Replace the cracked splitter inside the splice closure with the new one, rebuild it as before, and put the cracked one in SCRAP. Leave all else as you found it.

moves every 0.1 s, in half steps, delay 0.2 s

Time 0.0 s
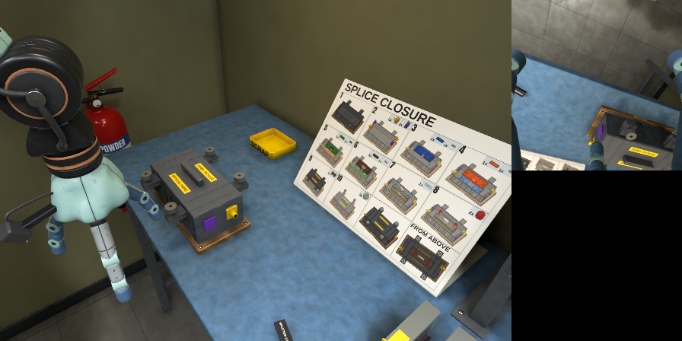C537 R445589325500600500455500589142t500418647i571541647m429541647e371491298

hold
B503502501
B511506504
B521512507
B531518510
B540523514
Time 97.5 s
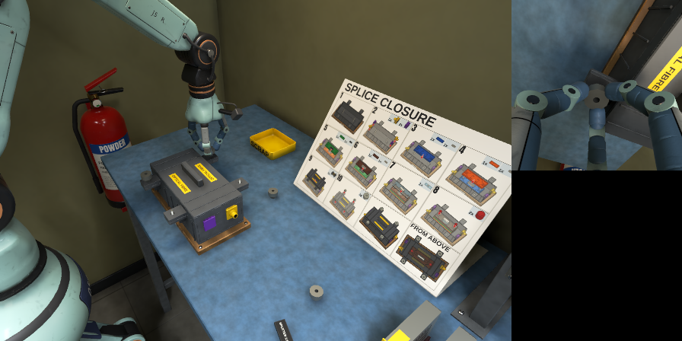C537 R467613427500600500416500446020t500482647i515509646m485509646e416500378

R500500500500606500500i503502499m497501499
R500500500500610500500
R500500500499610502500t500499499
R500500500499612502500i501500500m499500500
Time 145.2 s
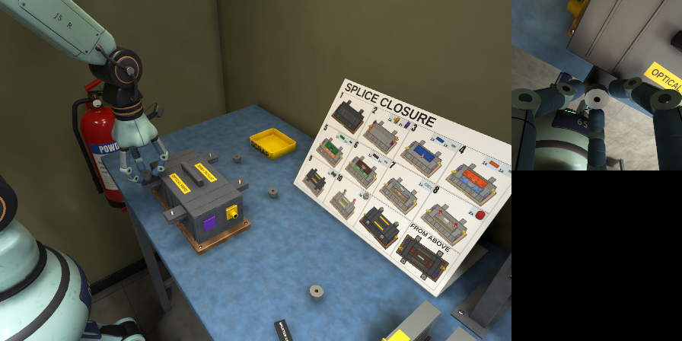C537 R432612403500600500551500414029t500477647i520511647m481511646e392488356

R500500500500610500500
R500500500500604500500
R500500500500564500500
R500500500500522500500
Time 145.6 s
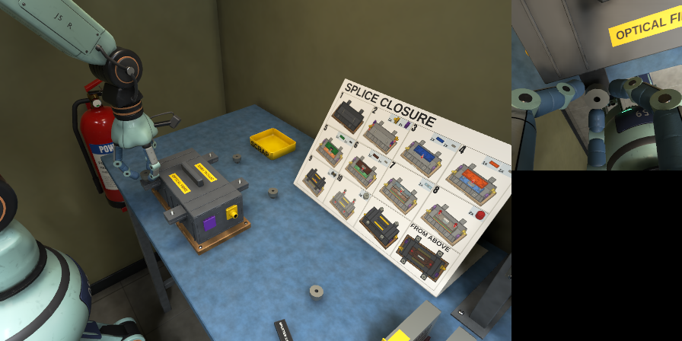C537 R432612403500600500480500402029t500477647i520511647m481511646e392488356

hold
hold
R500502500t500505500i496498500m504498500
R500504500
Rt500505500i496498500
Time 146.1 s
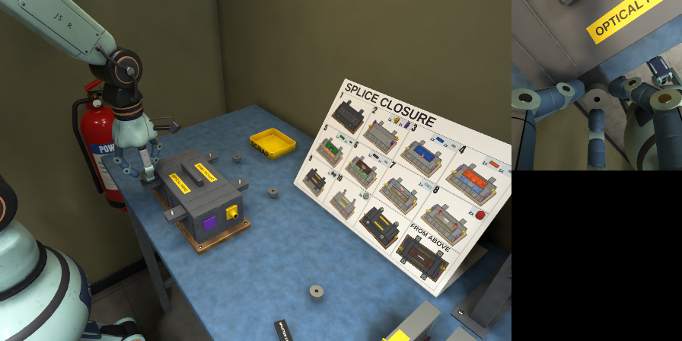C537 R432612403500600500454500411029t500477647i520511647m481511646e392488355

R500500500500492500500t500501500i499500500m504498500
R500500500500454500500t500503499i496498498m503498499
R500502500500412500500t500507496i491494495m508495495
R500502500500392500500t500508496i490493495m510495495
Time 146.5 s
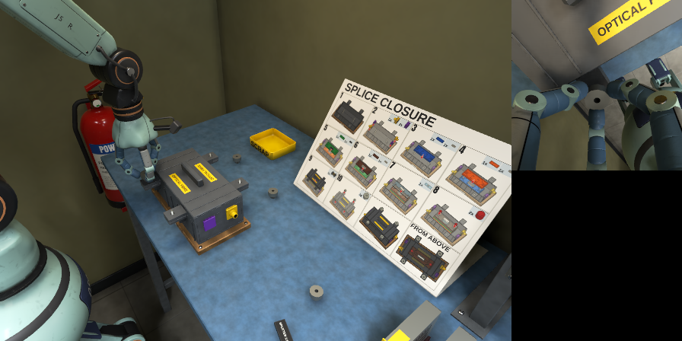C537 R432613403500600500460500408023t500481647i517510647m484509647e393488356

R500500500500392500500t500509496i490493495m511495495
R500500500500390500500t500509496i489493494m512495494
R500500500500390500500t500510495i488492493m514494493
R500498500500392500500i488492494
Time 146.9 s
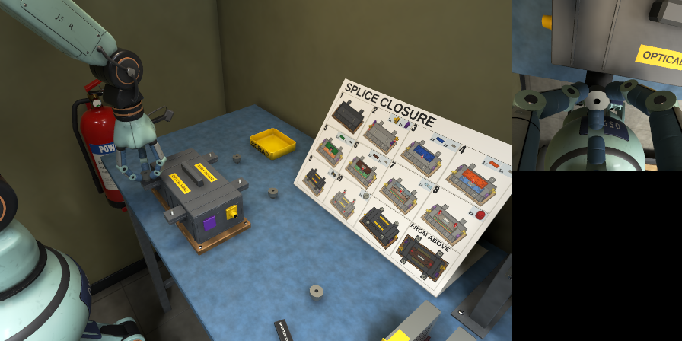C537 R432613403500600500538500408020t500482646i516509646m484508646e393488356

R500498500502390501500
R500500500502390501500t500510496
R500498500500390500500
R500498500500388500500
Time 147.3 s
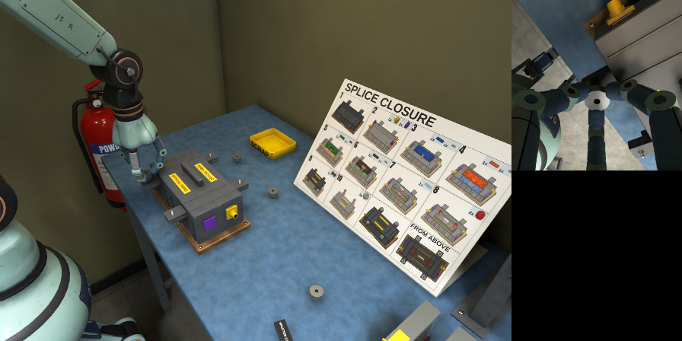C537 R432613403500600500594500466020t500483646i515509646m484509646e393488356

R500500500500388500500
R500500500500390500500
R502498501500390500500
R502498501500392500500
